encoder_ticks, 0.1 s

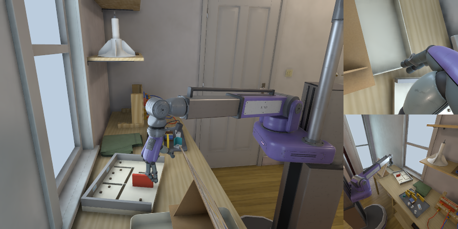R joints -36 96 240 3 -91 -17, 610 426 1039, -33 -40 -86, 51 69 -52, 93, tips 15 -10 122, 23 104 119, 6 105 123, -9 32 78, -19 32 70. Torso joints 692. Base. Camera 522 1126 1471, 8 -95 -30, -100 -9 1
1642,3141,240,2085,1015,1858,93,15,-10,122,23,104,119,6,105,123,-9,32,78,-19,32,70,692,0,0,2048

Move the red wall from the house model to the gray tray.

1641,3141,241,2084,1014,1860,93,15,-10,122,24,104,119,6,105,123,-9,31,78,-18,32,70,692,5,3,2048
